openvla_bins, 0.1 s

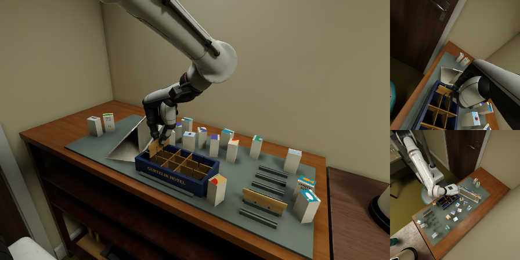R -109 25 643, -12 86 49, -81 -37 45, 0, tips 21 55 176, 23 74 178, 9 64 89, -15 61 79, -31 59 72. Base. Camera 436, 5 -89 -46

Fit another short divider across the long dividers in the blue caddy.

128 130 129 128 128 130 0 128 128 128 128 128 128 128 128 128 128 128 128 128 128 128 128 128 128
